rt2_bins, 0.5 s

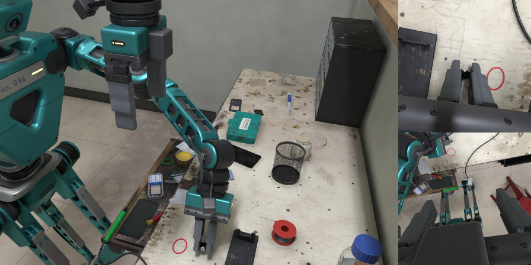R 492 -150 396, 0 0 -100, 0 -100 0, 94. L 583 -100 34, 1 -39 -92, -100 -2 -1, 16. Camera 700 -532 627, -25 80 -55, 95 31 2

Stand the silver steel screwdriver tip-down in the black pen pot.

0 128 128 128 128 128 128 0 160 161 202 76 106 170 254
